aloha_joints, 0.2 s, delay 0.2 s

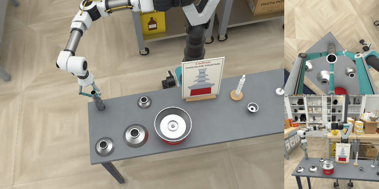R joints 112 111 -109 87 -98 91 50, 263 -686 183, 0 0 -100, -29 96 0, 29, tips 0 -21 198, 18 11 199, -18 10 198. Torso joints 421. Base. Camera 1087 -431 1519, -49 1 -87, 21 97 -11
[1.963, 1.945, -1.907, 1.523, -1.718, 1.585, 0.873, 0.17, 0.000, -0.021, 0.198, 0.018, 0.011, 0.199, -0.018, 0.010, 0.198, 0.421, 0.000, 0.000, 0.000]

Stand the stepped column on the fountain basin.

[1.956, 1.929, -1.848, 1.559, -1.711, 1.644, 0.916, 0.08, 0.000, -0.013, 0.197, 0.008, 0.004, 0.196, -0.009, 0.005, 0.196, 0.421, 0.000, 0.000, 0.000]
